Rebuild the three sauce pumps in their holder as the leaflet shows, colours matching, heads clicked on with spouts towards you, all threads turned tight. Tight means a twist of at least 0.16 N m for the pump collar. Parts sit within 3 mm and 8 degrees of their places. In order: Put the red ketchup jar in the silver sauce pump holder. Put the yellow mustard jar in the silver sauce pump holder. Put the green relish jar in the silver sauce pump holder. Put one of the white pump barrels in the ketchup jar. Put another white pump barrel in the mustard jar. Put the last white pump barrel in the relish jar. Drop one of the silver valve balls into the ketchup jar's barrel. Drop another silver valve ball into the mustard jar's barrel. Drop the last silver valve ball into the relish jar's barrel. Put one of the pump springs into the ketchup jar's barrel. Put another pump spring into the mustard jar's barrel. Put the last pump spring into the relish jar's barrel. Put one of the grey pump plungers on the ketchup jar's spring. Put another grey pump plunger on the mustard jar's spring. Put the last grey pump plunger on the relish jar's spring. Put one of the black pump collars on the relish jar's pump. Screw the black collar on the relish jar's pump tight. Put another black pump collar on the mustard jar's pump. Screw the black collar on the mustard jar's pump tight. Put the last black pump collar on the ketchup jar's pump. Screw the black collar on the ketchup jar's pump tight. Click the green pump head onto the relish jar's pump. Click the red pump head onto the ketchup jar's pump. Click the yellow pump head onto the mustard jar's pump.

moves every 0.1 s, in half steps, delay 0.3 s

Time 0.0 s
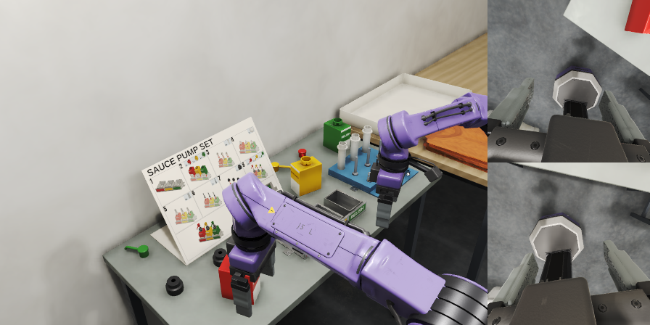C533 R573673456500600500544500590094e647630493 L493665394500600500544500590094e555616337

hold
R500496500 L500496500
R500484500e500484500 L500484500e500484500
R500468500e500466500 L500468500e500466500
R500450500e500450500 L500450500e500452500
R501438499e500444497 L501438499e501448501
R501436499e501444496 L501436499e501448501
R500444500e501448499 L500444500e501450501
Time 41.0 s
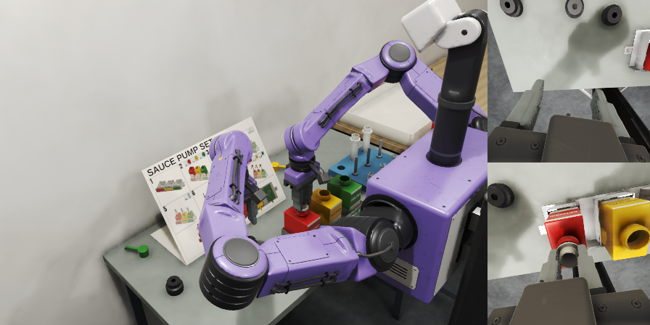C533 R527698497500600500574500567026e593611537 L484678455500600500588500548068e486626372

hold
R500500500
hold
R500494500
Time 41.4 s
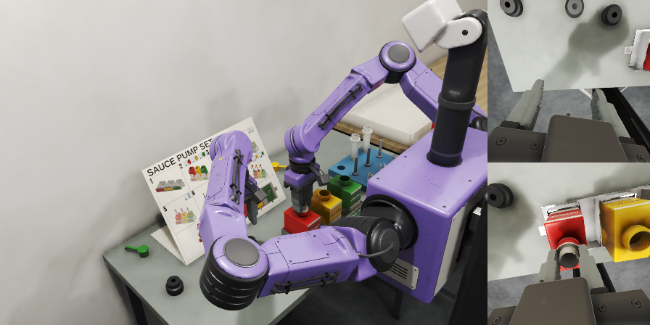C533 R527698497500600500574500567037e593611537 L484678455500600500588500548068e486626372

R501472501e512494505
R505446507e523484507
R516424527e545474516
R531418552500500500504e565470526
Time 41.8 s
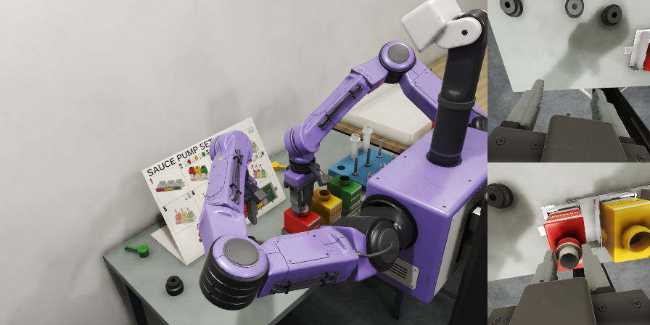C533 R527698497500600500574500567037e593610537 L484678455500600500588500548068e486626372

R548434581e583480539
R559458596e592494547
R565482607e595506550
R566496610e593516549
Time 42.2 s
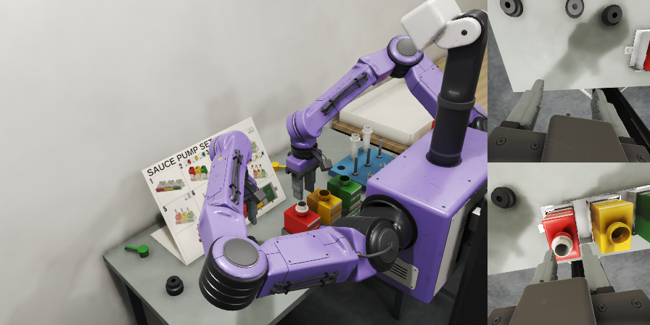C533 R529687501500600500574500567040e600607539 L484678455500600500588500548068e486626372

R567504611e592524544
R566512610e590530540
R566516610e588534533
R566520610501500499503e587538529
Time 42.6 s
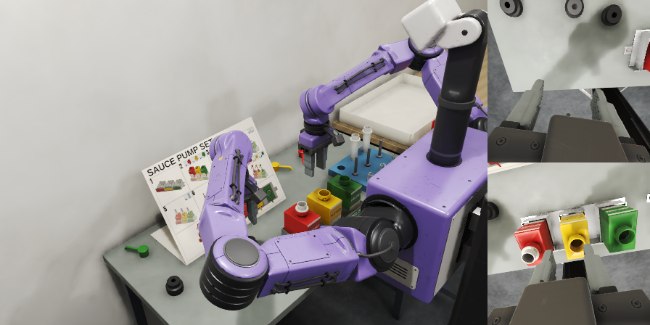C533 R540681519499600500574501567041e617607548 L484677456500600500588500548068e486626372

R567522611
R567524608
R567524608
R567524608e571546510
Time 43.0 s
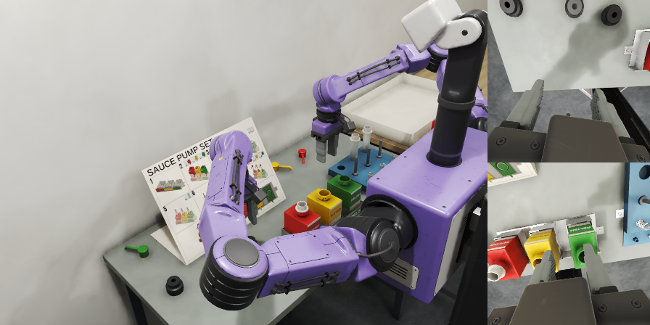C533 R553684540499600500574500567044e636615556 L484678455500600500588500548068e486627372

R566524610
R566524610
R566524610
R566522610
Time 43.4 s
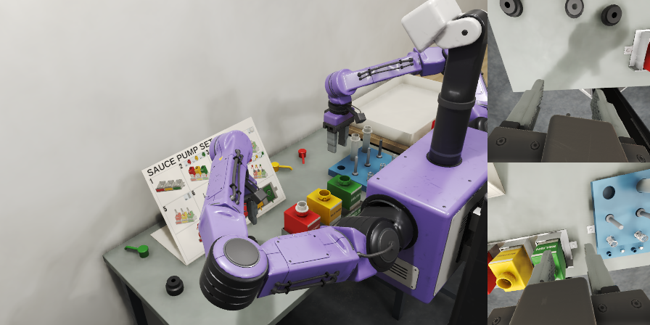C533 R565687559500600500574500567044e650622557 L484678455500600500588500548068e486627372

R567522608e538536499
R564522605e530534500
R553520588500500500500e521528500
R539514567
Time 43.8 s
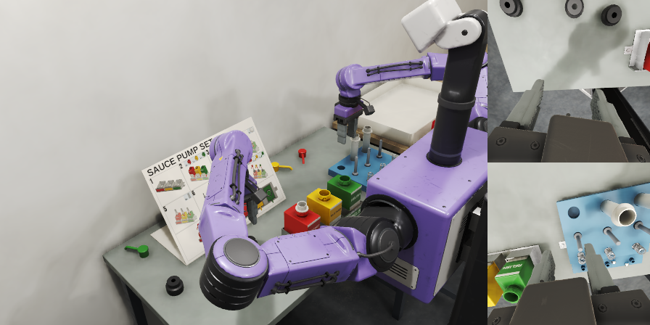C533 R575691577500600500574500567044e656627557 L484678456500600500588500548068e486627372

R523508540
hold
hold
hold
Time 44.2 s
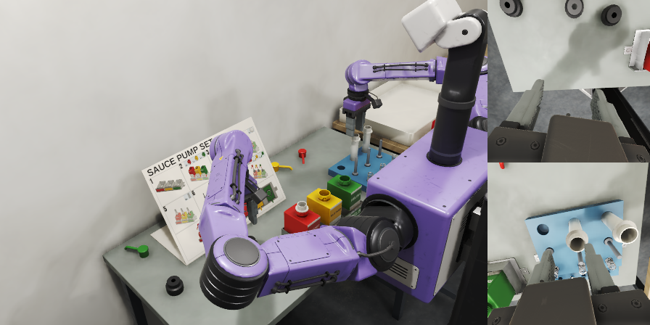C533 R585695593500600499574501567044e661632557 L484677456500600500588500548068e486626372

hold
R499516499
R499532499
R499540499
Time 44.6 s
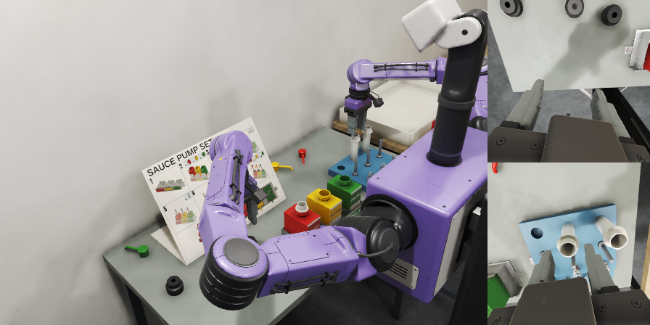C533 R586695595500600500574500567044e661632557 L484678455500600500588500548068e486626372

R499532501
R500520500
hold
hold
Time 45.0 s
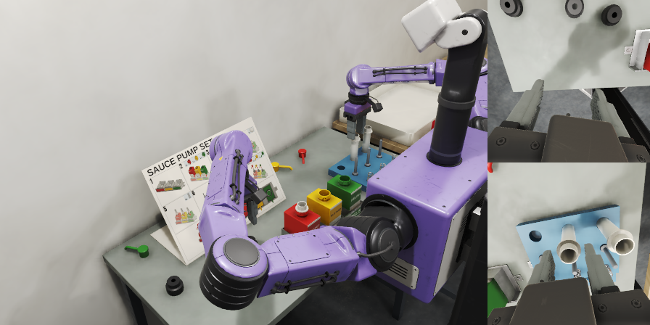C533 R586701595500600500574500567044e660634558 L484678456500600500588500548068e486626372

R500498500500500500478
hold
hold
R500500500
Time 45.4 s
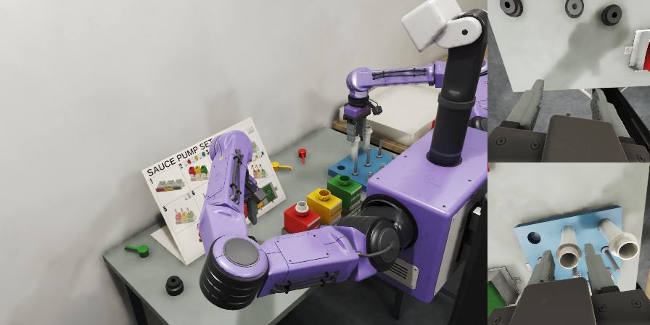C533 R586702595500600500574500567032e660634558 L484678455500600500588500548068e486626372

R500496500
R500470500500500500495
R498438496
R492408482
R482392463e500468492
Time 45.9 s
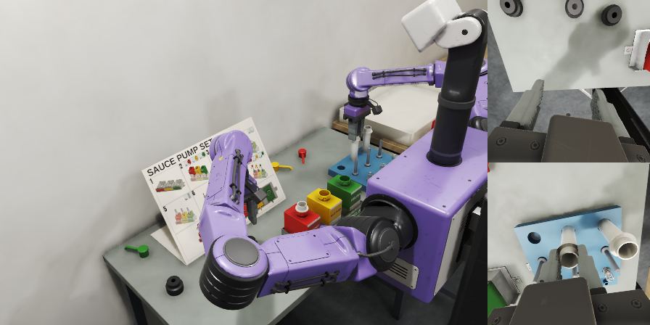C533 R586701595500600500574500567026e660633558 L484678456500600500588500548068e486626372

R470396438e491462492
R459408417e485460492
R451426402e480458493
R446440393e474456493
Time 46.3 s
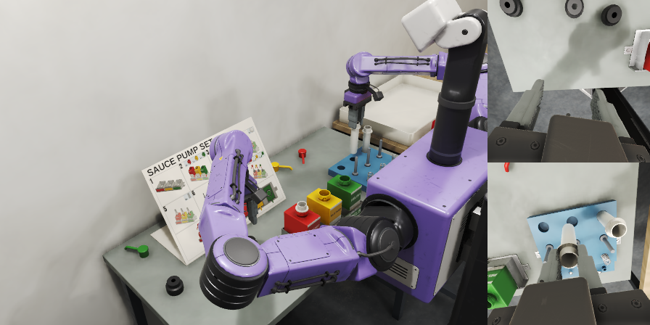C533 R583683590500600500574500567026e660628556 L484678456500600500588500548068e486626372

R445454387e467454492
R444462383e463452491
R442472381e456454490
R441480377e448454489
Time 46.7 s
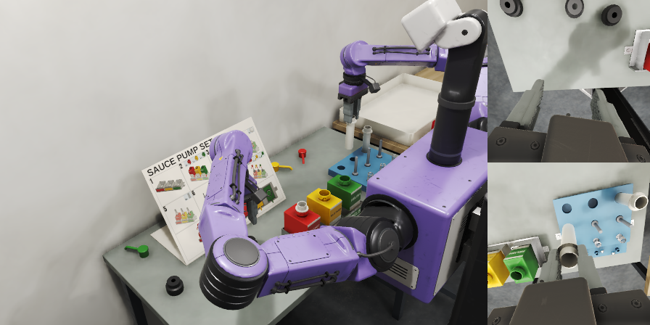C533 R574671572500600500574500567026e656620555 L484677456500600500588500548068e486626372

R441490377e441456488
R441496377e434456484
R441500377e428458481
R439502379e421458478
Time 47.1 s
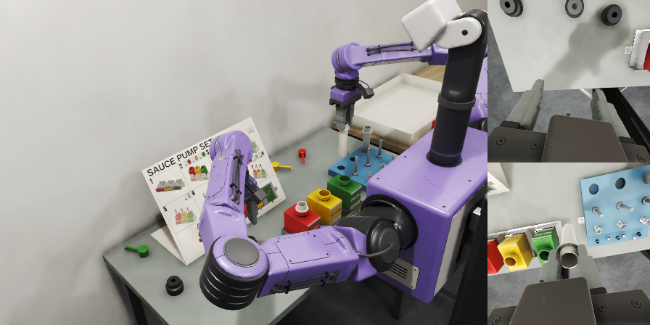C533 R564667550500600501574499567026e647612553 L484678456500600500588500548068e486626372

R441506377e416462474
R442508381e415466469
R449508398e425474470
R460506422e442482475
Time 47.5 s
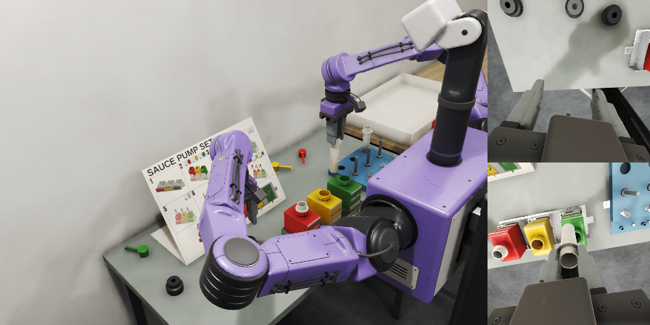C533 R554667532500600501574499567026e638606550 L484677456500600500588500548068e486626372

R478504453
hold
hold
hold
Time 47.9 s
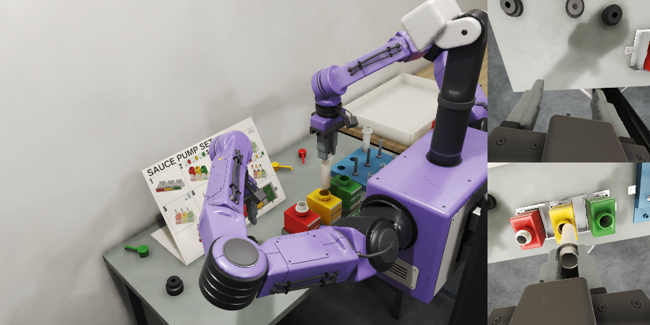C533 R546668515500600500574499567026e624600545 L484678455500600500588500548068e486626372

hold
R500510500
R500518500
R500526500
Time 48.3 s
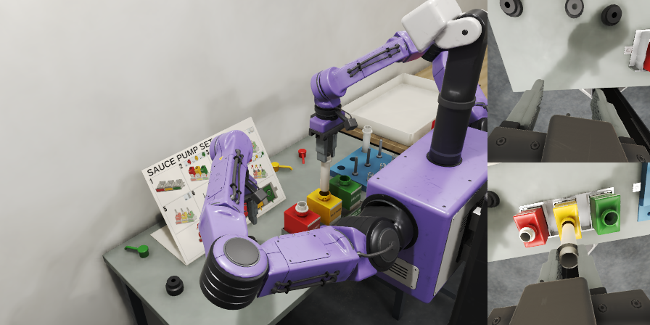C533 R545668513500600500574500567026e622600544 L484678456500600500588500548068e486626372

R501528499
R501530499
R501532499
R500532500e491514510
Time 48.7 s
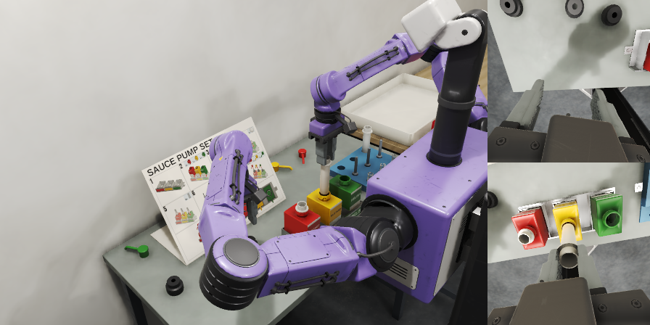C533 R545672514500600500574500567026e622600544 L484678455500600500588500548068e486626372

R500532500e491516510
R500536500
R501544501
R500554500
